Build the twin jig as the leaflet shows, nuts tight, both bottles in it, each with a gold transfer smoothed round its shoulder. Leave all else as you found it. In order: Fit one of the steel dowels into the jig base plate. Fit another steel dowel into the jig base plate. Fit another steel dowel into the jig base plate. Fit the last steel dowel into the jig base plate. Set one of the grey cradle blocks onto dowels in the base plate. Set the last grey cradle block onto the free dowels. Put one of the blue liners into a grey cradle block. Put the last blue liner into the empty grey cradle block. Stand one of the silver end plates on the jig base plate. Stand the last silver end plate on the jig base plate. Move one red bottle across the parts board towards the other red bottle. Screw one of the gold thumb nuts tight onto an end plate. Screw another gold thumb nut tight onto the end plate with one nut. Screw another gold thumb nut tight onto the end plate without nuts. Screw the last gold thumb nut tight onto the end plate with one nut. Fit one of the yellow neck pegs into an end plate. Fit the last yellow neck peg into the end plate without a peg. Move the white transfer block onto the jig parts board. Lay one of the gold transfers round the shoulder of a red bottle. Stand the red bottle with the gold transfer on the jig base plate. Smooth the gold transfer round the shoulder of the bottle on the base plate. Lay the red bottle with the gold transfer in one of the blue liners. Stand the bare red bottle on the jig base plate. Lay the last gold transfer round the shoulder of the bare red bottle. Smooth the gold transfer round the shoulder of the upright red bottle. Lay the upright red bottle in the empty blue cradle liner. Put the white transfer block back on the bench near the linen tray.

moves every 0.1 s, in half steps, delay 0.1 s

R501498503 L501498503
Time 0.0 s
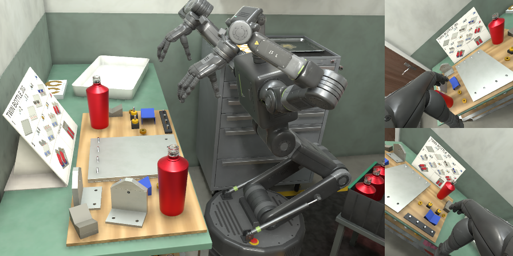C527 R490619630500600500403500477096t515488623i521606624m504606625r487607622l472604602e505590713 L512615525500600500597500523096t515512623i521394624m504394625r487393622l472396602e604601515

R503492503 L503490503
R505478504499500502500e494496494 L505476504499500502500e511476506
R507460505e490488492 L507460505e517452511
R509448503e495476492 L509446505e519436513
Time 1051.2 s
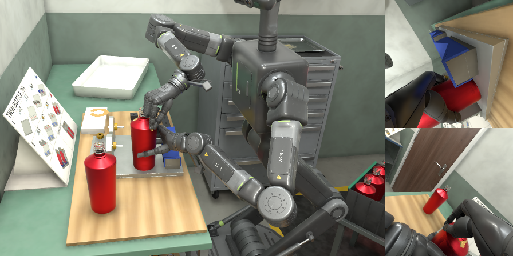C527 R477640521473594479429466438000t515542625i516552626m506544568r490541561l478540555e475587618 L467667530405530493507497400070t515496625i522409628m505413626r487410621l472396602e565662454

hold
hold
Li498527500
hold
hold
Lt501450491i499523501
hold
hold
Li498527500
hold
hold
Li498523500l501502501
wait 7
Lt502450491m500522495l500501501
hold
hold
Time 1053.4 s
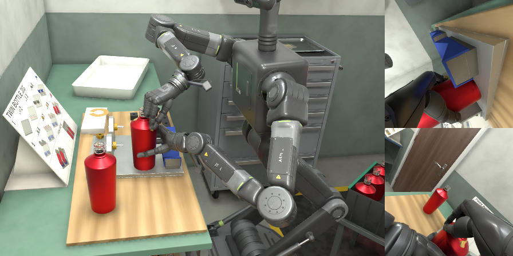C527 R477640521473594479429466438000t515542625i516552626m506544568r490541561l478540555e475587618 L467667530405530493507497400069t516496625i521410628m505413626r487410621l472396602e565662454

hold
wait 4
R501502503
R502498501e501494503
R500494500
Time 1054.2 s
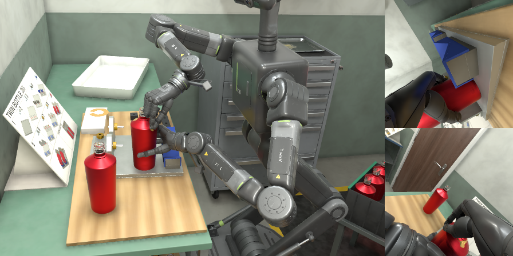C527 R477640521473594479429466438000t515542625i516552626m506544568r490541561l478540555e475587618 L467666530405530493507496400069t516496625i521410628m505414626r487410621l472396602e565662454

R500492500
R502488501498500499500
R502488501
Ll500503502
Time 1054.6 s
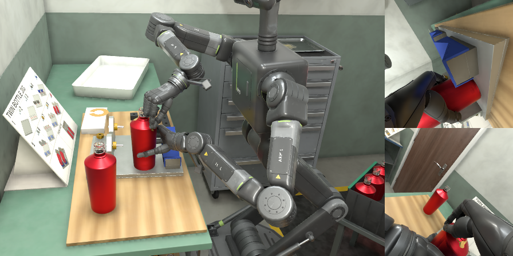C527 R477638520474594479429466438000t515542625i516552626m506544568r490541561l479540555e475586618 L467666530405530493507497400069t517496625i521410628m505414626r487410621l472396603e565662454

R501496503
hold
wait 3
Lt499450491m500522494l501503501
hold
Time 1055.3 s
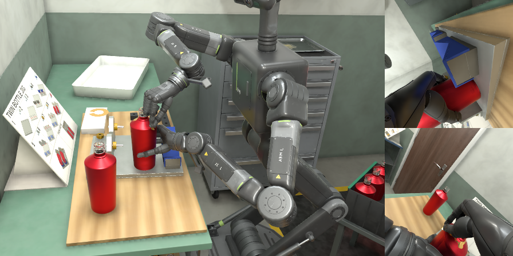C527 R477638520474594478429466438000t515542625i516552626m506544568r490541561l479540555e475586618 L467666530405530493507497400069t517496625i521410628m504414626r487410621l472397603e565662454

Lm501522494l501500500
hold
Ll500504502
Ll500502501
hold
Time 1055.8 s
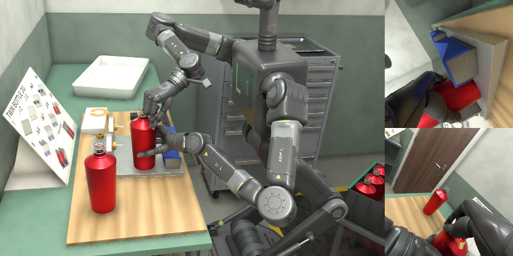C527 R477638520474594478429466438000t515542625i516552626m506544568r490541561l479540555e475586618 L467667530405530493507497400069t516496625i521409628m505413626r487410621l472399604e565662454

hold
hold
R504496501500506500500
R508496503501512498500
R510496502504518495500
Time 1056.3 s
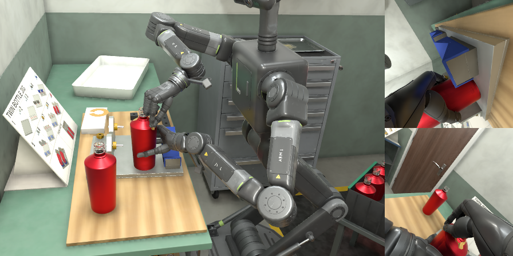C527 R477638520474594480426467441000t515542625i516552626m506544568r490541561l479540555e476585616 L467667530405530493507497400069t516496625i521409628m505413626r487410621l473398603e565662454

R510496502505522493500
R511494500505524493500
R513496500505524493500
R511496504504522495500
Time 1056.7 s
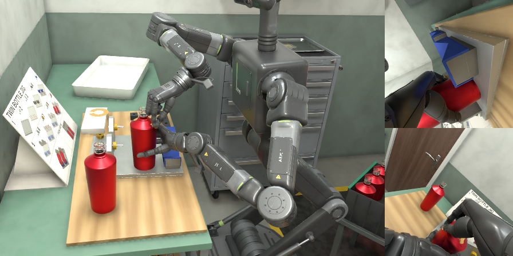C527 R480637520476596487416473454000t515542625i516552626m506544568r490541561l479540555e477584608 L467667530405530493507497400069t516496625i521409628m505413626r487410621l473398603e565662454

R511496506502518494500e511486476 Li500523501l499500500
R511496506501514496500e509488480
R512498507501512496500
R512498507501512496500 Li499526500
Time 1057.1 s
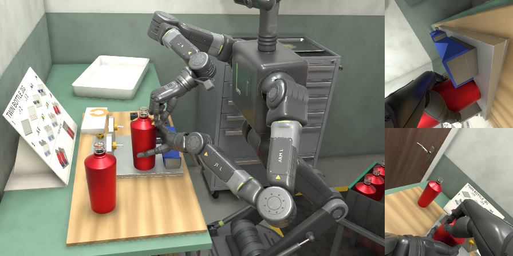C527 R482637521478597491410476463000t515542625i516552626m506544568r490541561l479540555e479582604 L467666530405530493507497400070t516496625i522408628m505413626r487410621l472397603e565662454

R511498506501514496500
R511498506501514496500
R510498508501514496500 Li498523500
R512498509502512494500
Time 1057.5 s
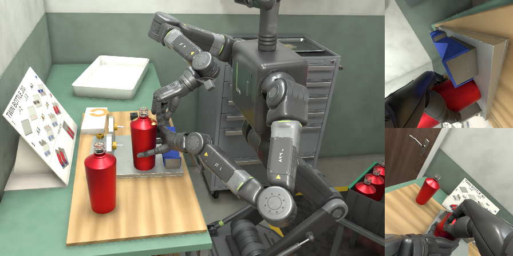C527 R484637522480598495406479473000t515542625i516552626m506544568r490541561l479540555e480582601 L467667530405530493507497400069t516496625i522410628m505413626r487410621l472397603e565662454

R511498506501512496500
R511498506501512496500
R509498505501510496500
R507498505501506498500
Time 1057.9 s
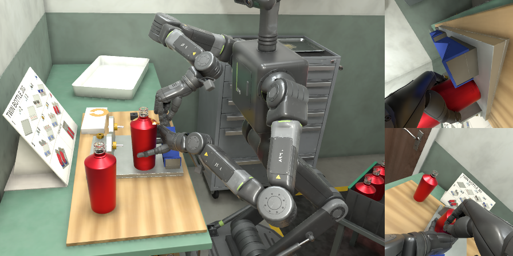C527 R486637523483598497403483480000t515542625i516552626m506544568r490541561l479540555e481582599 L467667530405530493507497400069t516496625i521410628m505413626r487410621l472397603e565662454

R503498503
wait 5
Rt501506498i501494498
hold
Rt501505498i501495499
hold
R505494510
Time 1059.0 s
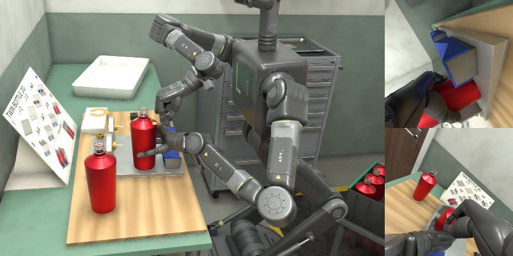C527 R486637523483599497403483481000t515541625i517553626m506544568r490541561l479540555e481582598 L467667530405530493507497400069t516496625i521410628m505413626r487410621l472397603e565662454

R508492520500502500500
R508490526500504500500
R508490526
R510490525500502500500t500505498i501496498e502486511
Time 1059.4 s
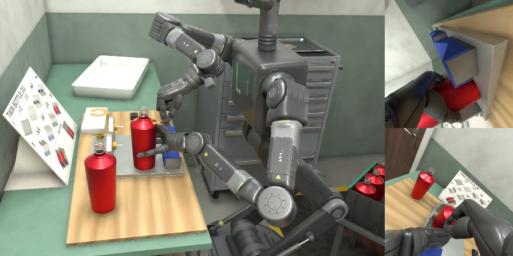C527 R487636528483599498403483483000t515541625i517552626m506544568r490541561l479540555e480582601 L467667530405530493507497400069t516496625i521410628m505413626r487410621l472397603e565662454

R510490525500502500500t500507498i501493497e506476513
R508490526500504500500e508472513
R503490527i501493498e506474517
R501492526500502500500t501505498i501495499e506476519
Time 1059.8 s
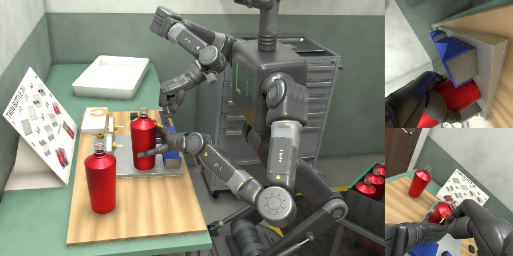C527 R488634533483598498403483485000t514542625i517552626m506544568r490541561l479540555e481576604 L467667530405530493507497400069t516496625i521410628m505413626r487410621l472397603e565662454

R497492526500504500500e506478519
R495492526e508476520 Lt501451491i499523501l500501501
R495490526500504500500i501496498e507476522
R495492526e504482523
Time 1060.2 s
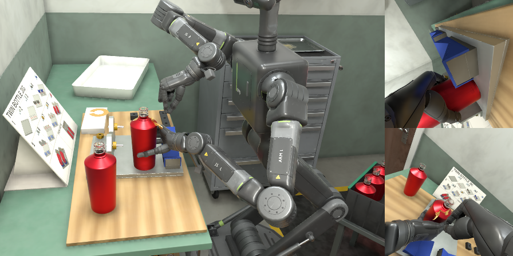C527 R487633538483599498402483487000t514541624i517552626m506544568r490541561l479540555e483571609 L467666530405530493507497400070t516496625i521408628m505413626r487410621l472396603e565663454

R492492527500504500500e500492523 Li499526500m500521494l501502501
R493492525i500496499
R491492524500504500500t500504498
R487492523500504500500 Li499523501l500502501
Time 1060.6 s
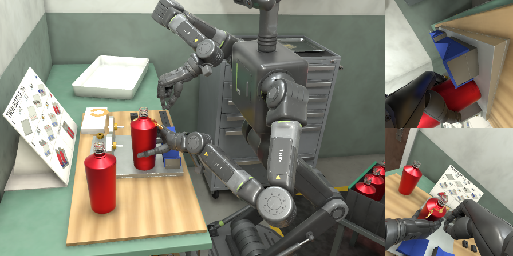C527 R485632543483599499402483490000t515542624i517553626m506544568r490541561l479540555e482570614 L467666530405530493507497400069t517496625i521410628m504414626r487410621l473397603e565663454

R484494522500504500500
R482494519500504500500
R482494519500504500500 Li499528500l499500500
R482494519500504500500
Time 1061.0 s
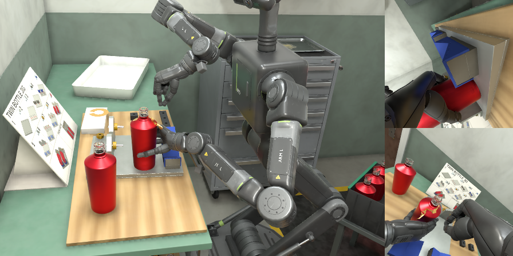C527 R482631546483599499402483493000t514541624i517552626m506544568r490541561l479540555e482571619 L467666530405530493507497400070t516496625i522408628m504413626r487410621l472398603e565663454

R484496520500506500500
R489496513 Li499524501m500522495l500501500
hold
hold
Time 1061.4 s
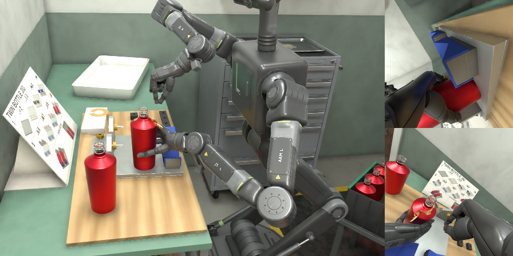C527 R479630549483599500402483495000t514541624i517552626m506544568r490541561l479540555e481571621 L467667530405530493507497400071t516496625i522407628m504413626r487410621l472398603e565663454

Li498529500l500510505
Ri501497499
R503498499499494502500t500501499i500500499m500500501
R503498497499486502500t500494500i499507501m500500503r500500502l500500502 Li499524500l501504502
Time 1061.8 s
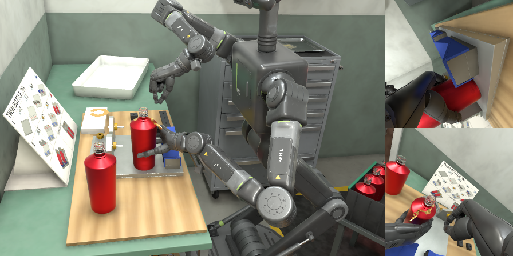C527 R479630548483598499402483494000t514541624i518552626m506544569r490541561l479540555e481571621 L467666530405530493507497400070t517497625i520410628m504414626r487410621l471404606e565663454

R503500492500476500500t500488500i498512500m500500505r500498503
R502500488498470499500i498511500m500500505r500499503 Lt498449491l502500500
R501500485497466501500m500500502r500500502l500500502e496506528 Ll502500500
R503500486499464502500m500500501r500500502
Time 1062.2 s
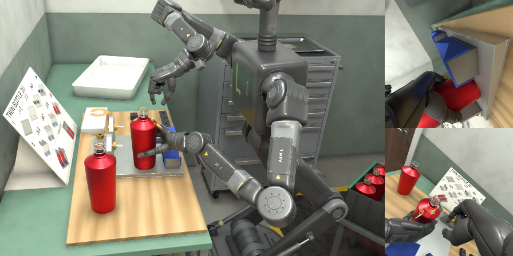C527 R479631545483598495405482474009t514530624i515564626m506544574r490540564l478540557e480573626 L467666530405530493507497400069t518496625i520410628m504414626r487410621l472400605e565662454

R503500486499462502500t501500500r500500502 Lt497450491i500523501l502501500
R504502484498462499500l501500501
R502500484497464501500
R502500484497464501500l501499501 Lt497450491i500526500m502520495l500502501
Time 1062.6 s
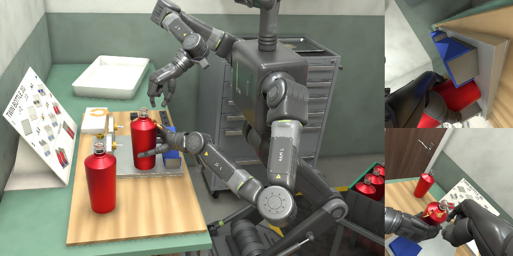C527 R480631542484598491416481449010t515529624i515565626m506544574r490540566l479540559e479576632 L467666530405530493507497400071t517497625i520408628m504414626r487410621l473400604e565662454

R501500485499464502500
R501500485500464500500t500501500
R502500484498464499500 Lt496449491i500523501l500501501
R502500484497464501500e497516525
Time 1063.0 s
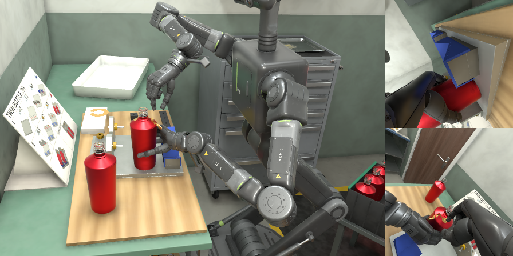C527 R480631538487598486432481429009t515530624i515565626m506544574r490540566l479539560e478581637 L467666530405530493507497400070t517497625i521409628m505414626r487410621l473399604e565662454

R501500485497464501500t500500501 Ll500501500
R501500485499464502500 Li499527500l500499499
R504500484500464500500 Lt498450491i499528500l499497498
R504500484500464500500
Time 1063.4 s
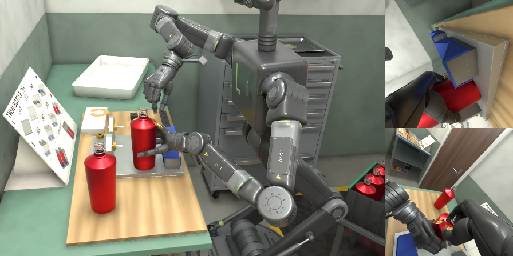C527 R480632534490598483454480414009t515530625i515565626m506544574r490540566l479539560e477584640 L467667530405530493507497400070t514496625i522409628m505413626r487410621l473397603e565662454

R501500485498464499500 Lt500450491i499523501l499499500
R501502485497466501500
R502510490497474501500e496514499
R504518495499484502500e497510497 Lt502450491i498526500m500521495
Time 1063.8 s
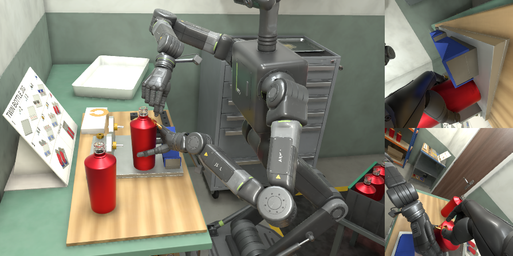C527 R481633530494598480475479405009t515530625i515565626m506544574r490540566l479539560e476587641 L467667530405530493507497400071t514496625i523407628m505413626r487410621l472394601e565662454

R503516499500492500500
Rt500501500
Lt501450491i498523501l500503502
hold
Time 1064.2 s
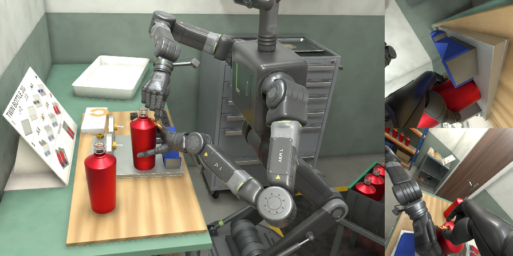C527 R481635530495598480478479405008t515531625i515565626m506544574r490540566l479539560e476589641 L467667530405530493507497400070t515496625i521408628m505413626r487410621l472395602e565663454

hold
R506500502502502507500 Lt501450491i499527500
R511504500506506513500
R514506497508508520500
R516508497510508525500 Li499523501
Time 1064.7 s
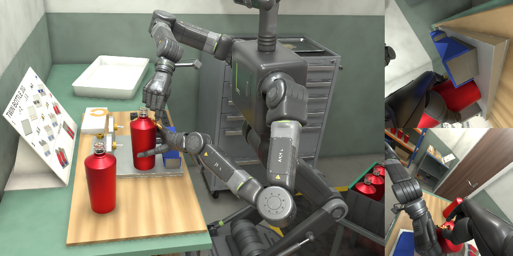C527 R481636530489598483477481405008t515531625i515565626m506544574r490540566l479539560e476586638 L467666530405530493507497400070t516496625i522410628m505414626r487410621l472396602e565663454

R516506497510508525500
R514506497507508522500
R509508499505506517500 Li498527500
R502508501503504510500
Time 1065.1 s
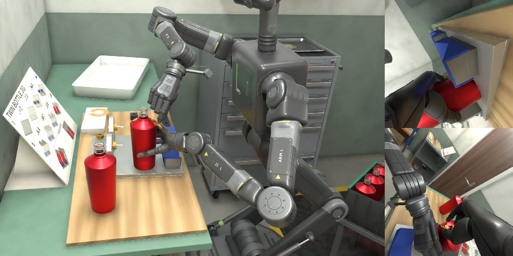C527 R483638529471595490475482405008t515531625i515565626m506544574r490540566l479539560e476583630 L467666530405530493507497400071t516496625i522407628m505414626r487410621l472396602e565663454

R499510502
R497512501 Li499523500
R497512501
R497510501
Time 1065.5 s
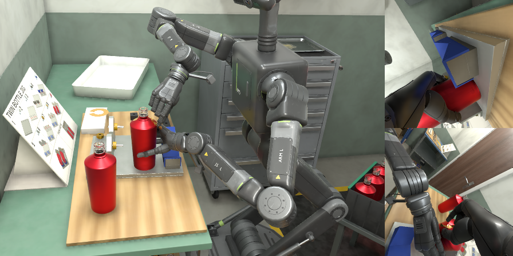C527 R483641529469595491474483405008t515531625i515565626m506544574r490540566l479539560e476584629 L467666530405530493507497400069t516496625i521410628m505413626r487410621l472396602e565663454

R499506502
hold
hold
Rt500503500i500498500
Rt500505500i500496500
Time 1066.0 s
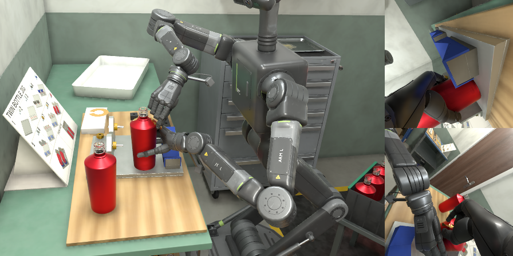C527 R482642529469595491474483405007t515532625i515564626m506544574r490540566l479539560e475585629 L467666530405530493507497400069t516496625i521410628m505413626r487410621l472396602e565663454

Rt500505500
Rt500505500i501496500 Li499522501m500522494l501503501
Rt500505500i501496500
Rt500505500i501496500
